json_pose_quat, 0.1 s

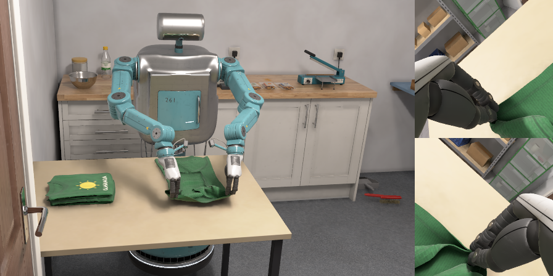R 700 -102 56, -4 8 -100, 100 4 -3, 0, tips 14 35 126, 21 49 125, 4 48 126. L 702 100 56, -4 -8 -100, -100 6 4, 0, tips 14 -43 124, 22 -49 125, 4 -47 125. Base. Camera 2229 -355 856, -91 22 -35, 21 98 5
{"right": {"position": [0.700, -0.102, 0.056], "rotation": [0.041, -0.694, -0.719, -0.016], "gripper": 0.000, "thumb": [0.014, 0.035, 0.126], "index": [0.021, 0.049, 0.125], "middle": [0.004, 0.048, 0.126]}, "left": {"position": [0.702, 0.100, 0.056], "rotation": [0.042, 0.685, -0.727, 0.012], "gripper": 0.000, "thumb": [0.014, -0.043, 0.124], "index": [0.022, -0.049, 0.125], "middle": [0.004, -0.047, 0.125]}, "base": [0.000, 0.000, 0.000]}

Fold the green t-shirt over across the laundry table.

{"right": {"position": [0.707, -0.102, 0.042], "rotation": [0.034, -0.693, -0.720, -0.024], "thumb": [0.017, 0.054, 0.120], "index": [0.020, 0.040, 0.122], "middle": [0.005, 0.043, 0.123]}, "left": {"position": [0.708, 0.100, 0.041], "rotation": [0.034, 0.685, -0.728, 0.022], "thumb": [0.017, -0.057, 0.119], "index": [0.021, -0.041, 0.121], "middle": [0.004, -0.042, 0.122]}}
